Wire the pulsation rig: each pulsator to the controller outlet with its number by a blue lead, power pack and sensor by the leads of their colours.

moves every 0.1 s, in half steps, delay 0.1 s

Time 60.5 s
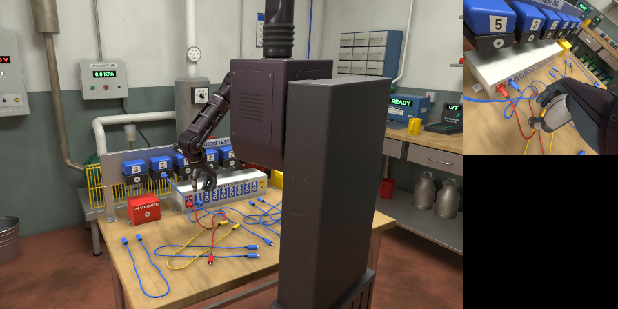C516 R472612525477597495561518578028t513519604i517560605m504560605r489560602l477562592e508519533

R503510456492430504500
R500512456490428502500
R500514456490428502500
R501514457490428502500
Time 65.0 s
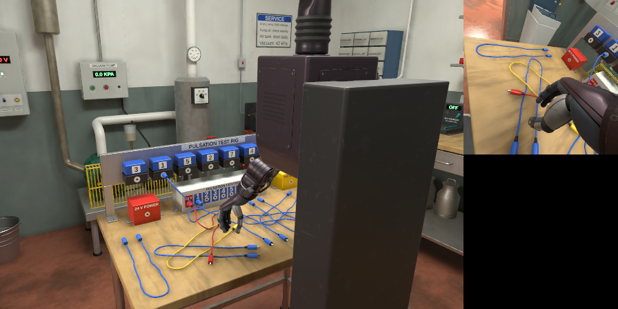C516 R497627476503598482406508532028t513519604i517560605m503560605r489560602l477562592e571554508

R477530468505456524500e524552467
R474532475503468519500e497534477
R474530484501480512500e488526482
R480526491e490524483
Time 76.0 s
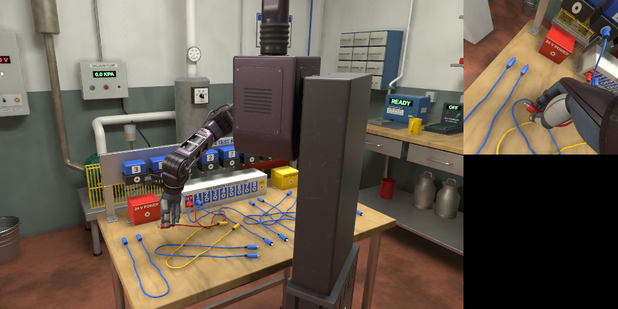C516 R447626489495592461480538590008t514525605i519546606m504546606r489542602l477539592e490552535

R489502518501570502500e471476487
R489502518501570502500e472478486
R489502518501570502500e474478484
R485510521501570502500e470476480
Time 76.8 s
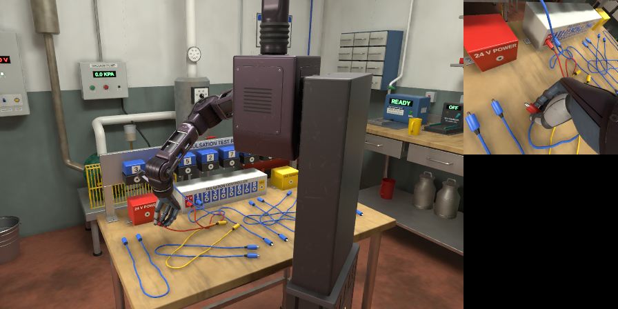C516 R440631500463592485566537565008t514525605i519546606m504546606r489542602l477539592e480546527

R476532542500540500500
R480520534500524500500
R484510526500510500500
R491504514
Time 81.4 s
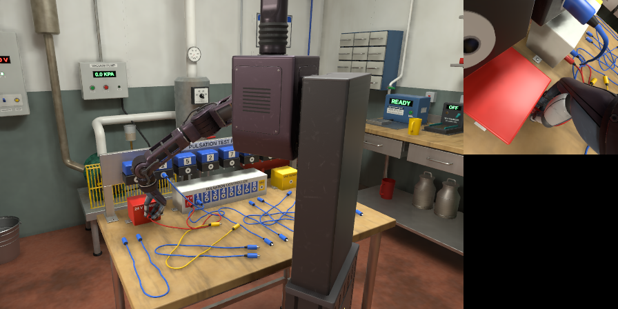C516 R426638528462592491578537549007t513526605i518546607m504545608r490541602l477539592e479551523

hold
hold
R500498497
hold
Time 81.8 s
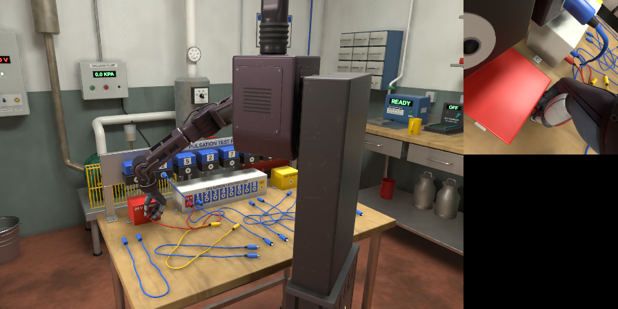C516 R426637528462592491578538549007t513526605i518546607m504545608r490541602l477539592e479551522

hold
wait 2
Rt505538481i497476489m500487493r500499499l499503500
Rt502520493i499492496m500500498r499508501l498510501
Rt500499499i500508499m500508498r499516500l499518501
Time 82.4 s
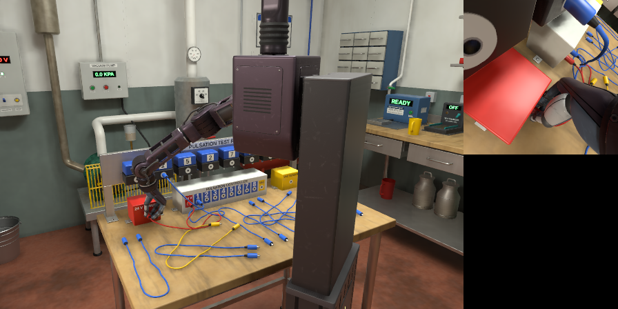C516 R426637528462592491578538549007t513526605i518546607m502545607r490542602l477541592e479551522

Rt500493499i500509498m501513498l500518500
Rt500491499i500513498m501513498r500509500
Ri499510499m500508499r500506500l501506499
Rt500497500i499504500m500502500
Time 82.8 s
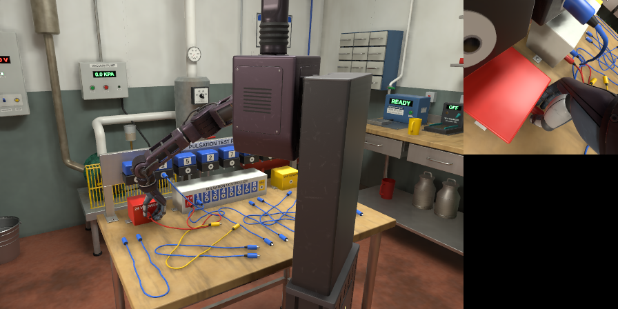C516 R426637527462592491578537549026t512520604i518558605m503559605r489557602l476560592e479551522

hold
R504498495t500501500
R509496491t500501500
R514488485
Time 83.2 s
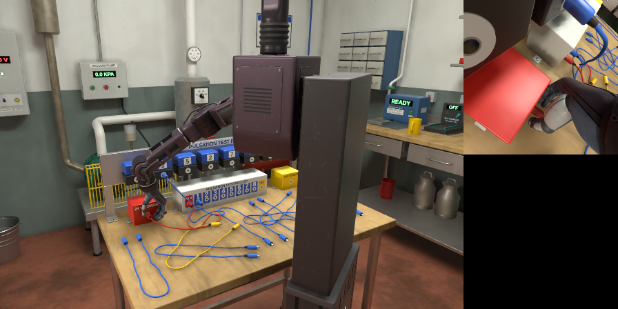C516 R426637527462592491579537549029t512519604i517560605m503560605r489560602l477561592e480551523

R519476481
R524462475
R530446466
R529426459e498430538
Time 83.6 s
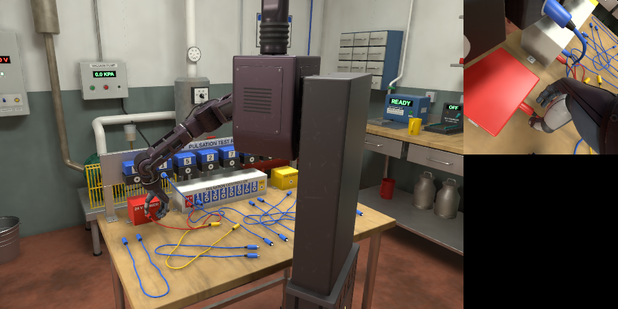C516 R430631523461592491578538549028t512519604i517560605m503560605r489560602l477561592e482545531

R527408458499500498500e484404526
R524400468e483392517
R521398482500500497500e493390515
R529418506502502493500e505412516
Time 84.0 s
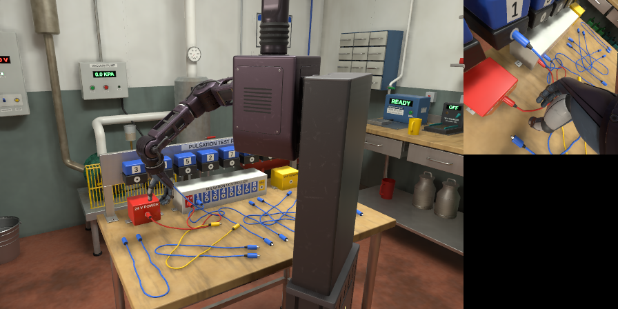C516 R436610516462592491578537550028t512519604i517560605m503560605r489560602l477561592e480523536

R540448531504502492500
R553484555506502491500
R564510574508504487500
R573530586509506486500
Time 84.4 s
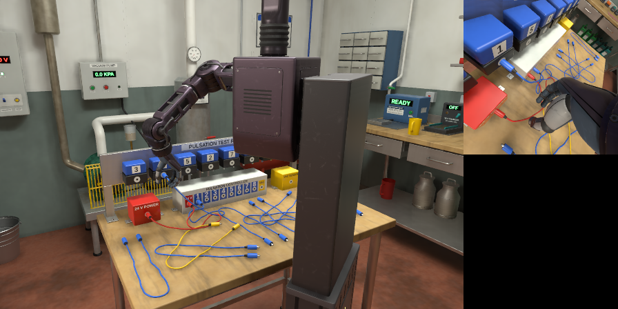C516 R447605527468595496582530549028t512519604i517560605m503560605r489560602l477561592e486516543

R572536589509504486500
R577538585509504486500e540510530
R583538580511504485500e545518531
R591538567511504485500
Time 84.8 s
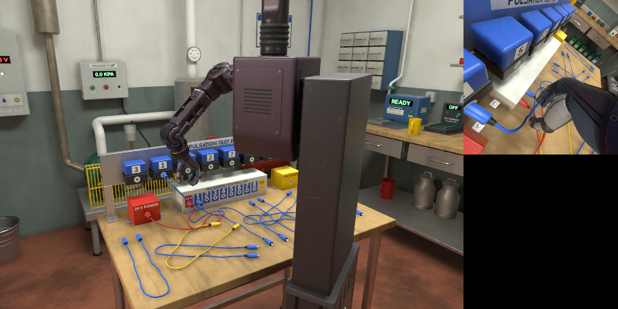C516 R461612544476597502585520548028t512519604i517560605m503560605r489560602l477561592e495519550

R599538554509506486500
R607536541509506486500
R611538530511504485500
R615540525511504485500
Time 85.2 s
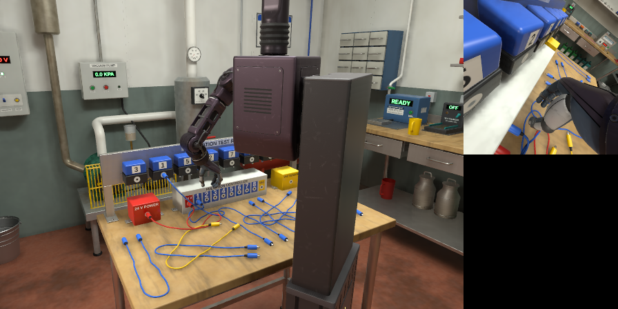C516 R483620556487599510588507546028t512519604i517560605m503560605r489560602l477561592e505524556

R612540525509504486500
R602540524508504487500
R588540522506504488500
R567538518504502492500
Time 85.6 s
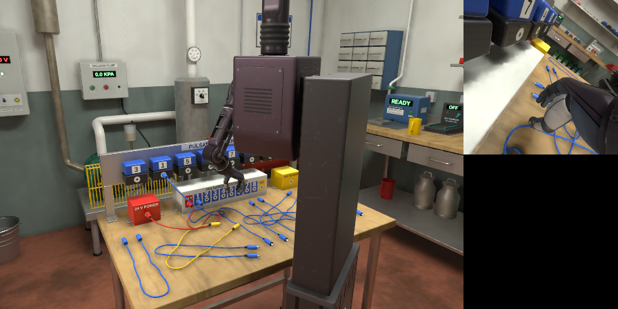C516 R506629562497599516590495544028t512519604i517560605m503560605r489560602l477561592e515531558

R543532511502502496500e534534502
R524522505e528526502
R511512502502500499500e520518500
R504504499
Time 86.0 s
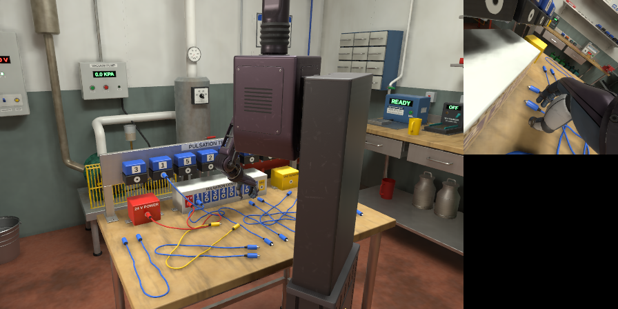C516 R515635564500599517590492543028t512519604i517560605m503560605r489560602l477561592e520536559

R502500499
hold
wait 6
R504502499497500500500
R508508501496502498500
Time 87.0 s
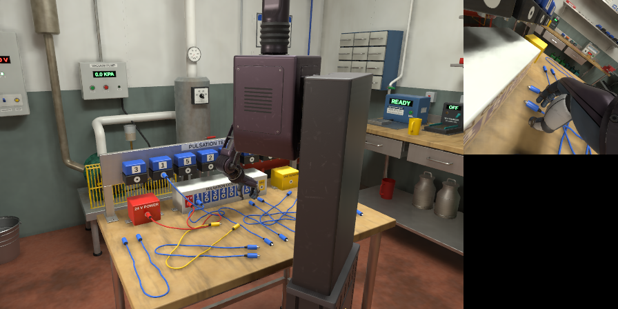C516 R515636565501598517590492543028t512519604i517560605m503560605r489560602l477561592e521537559

R518520507493502498500e517516500
R524530512489502495500e529524499
R524532512489502495500e529532496
R518530507e521528495
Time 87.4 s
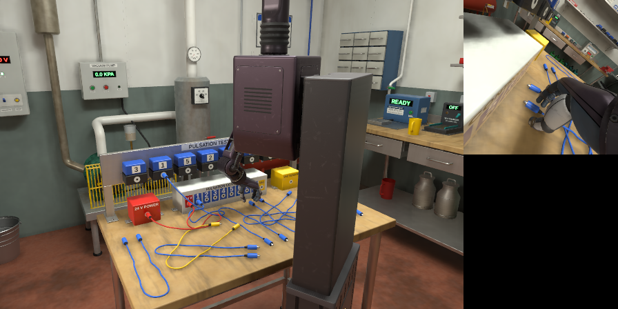C516 R519641567504599511590492542028t512519604i517560605m503560605r489560602l477561592e525541558

R508520501e511520495
R503510500500500500500
R502504499
hold
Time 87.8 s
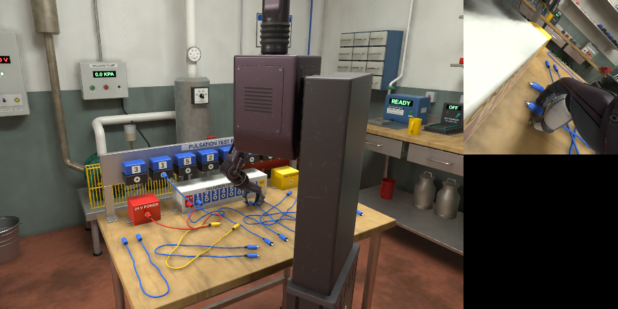C516 R521644567504599509590492542028t512519604i517560605m503560605r489560602l477561592e526544558

hold
Rt500504501i500496501m500495500r500495500l500495500
Ri500496500
Rt500504500i500495500m500495500r500495500l500495500
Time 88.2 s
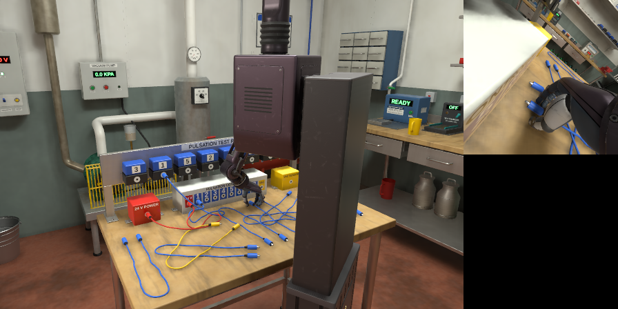C516 R521644567504599509590493542024t512520605i517557606m503556605r489557602l477558592e527544558

Rt500506500i500494500m500495500r500495500l500495500
Rt500507499m500495500r500495500l500495500
R502502499i500494500m500494500r500495500l500494500
Rt500507500i500494500m500494500r500495500l500494500
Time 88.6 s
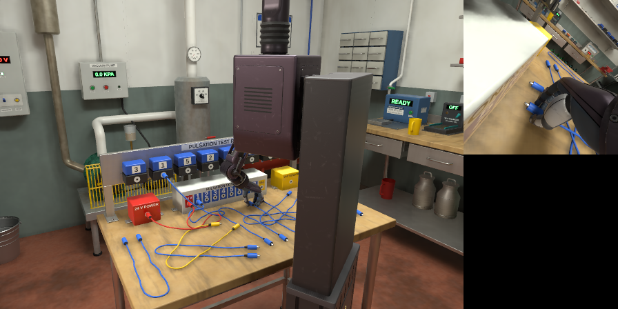C516 R521644567504599509590493542013t513525605i517551606m503550606r489551602l476552592e527544558

Rt500503500i500494500m500496500r500495500l500494500
Rt500502499i500497499m500498499r500493500l501494500
Rt500509497i500495498m500497498
Rt501516495i500493497m500496498
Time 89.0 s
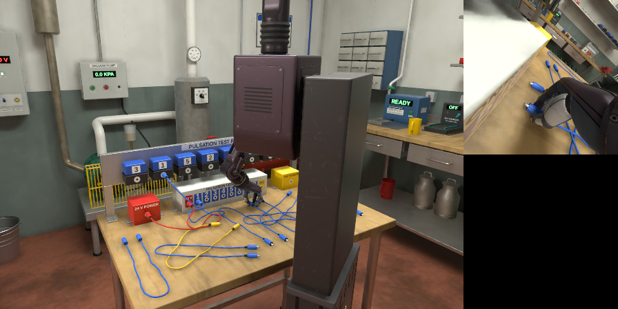C516 R521644567504599509590493542010t513525605i518548606m503548606r489544603l477544592e527544558

Rt502521493i499489496m501493497r501497500l500498500
hold
R502498499
R500494497r501496498
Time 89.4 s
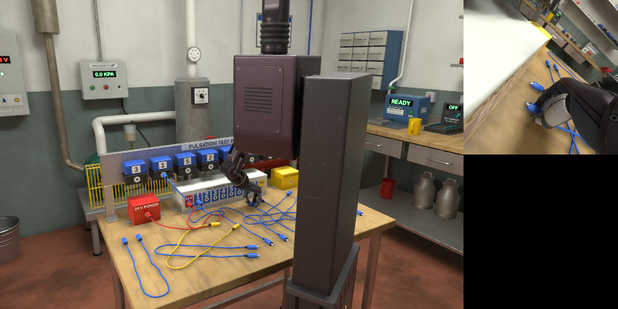C516 R521644567504599509590492542009t514526605i517548606m504547605r490543603l477543592e527544558

R502484496500500503500t501520493
R505472494498500507500
R517464485496498518500e560464518
R528462477493496528500e598464515
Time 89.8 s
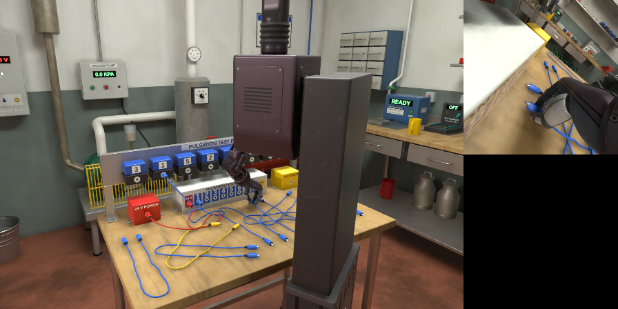C516 R522640566498600508590499543008t514526605i517548606m504547605r490541602l477543592e533539560

R536470468489494540500e630468504
R539480469487494547500e635470491
R532490479489494543500e610474484
R519498491491496531500e571482485
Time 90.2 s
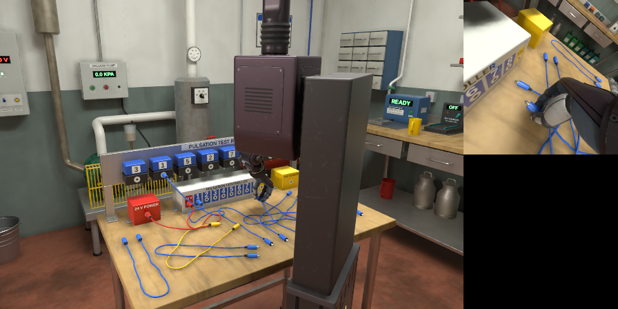C516 R529635560466594498583531546008t514527605i517548606m504547605r490541602l477542592e558533559

R504504505494498519500
R495504514496498508500
R492502513
R495500506
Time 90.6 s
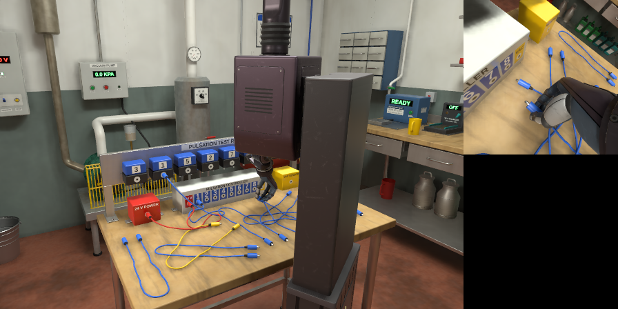C516 R528636562460592495581537545008t514527605i517548606m504547605r490541602l477542592e562532558

hold
hold
R499500498
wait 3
R495498504501498502500
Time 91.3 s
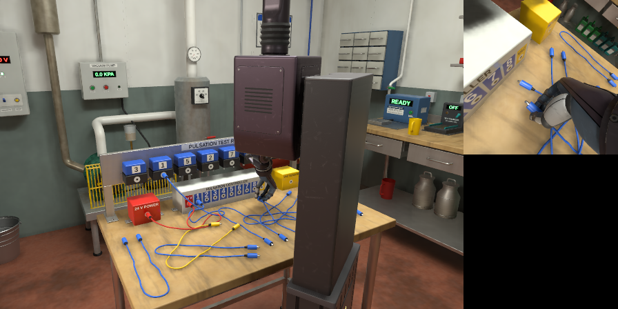C516 R528636563460592495581537546008t514527605i517548606m504547605r490541602l477542592e562532559

R491498511501496502500
R484500526501492502500
R480502537503488500500
R477502544503486500500
